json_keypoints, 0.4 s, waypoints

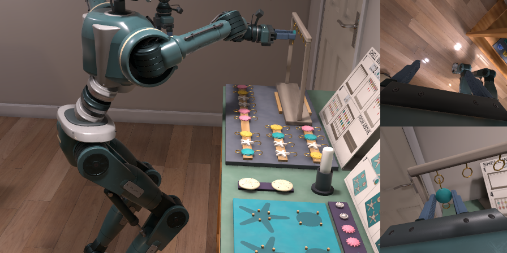R 699 -43 247, 89 -45 -1, -45 -89 -1, 38. L 362 431 130, 0 0 -100, 0 -100 0, 110. Base. Camera -469 -1621 722, 39 82 -41, 91 -42 2
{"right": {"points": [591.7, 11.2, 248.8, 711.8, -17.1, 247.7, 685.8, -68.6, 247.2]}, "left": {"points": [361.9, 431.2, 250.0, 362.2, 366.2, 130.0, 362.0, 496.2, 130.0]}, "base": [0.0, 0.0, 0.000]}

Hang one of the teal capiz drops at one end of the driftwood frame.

{"right": {"points": [591.2, 11.6, 240.8, 710.0, -19.4, 239.7, 686.7, -65.5, 239.2]}, "left": {"points": [361.8, 431.2, 249.9, 362.1, 366.2, 129.9, 361.9, 496.2, 130.0]}, "base": [-0.1, -0.1, 0.000]}
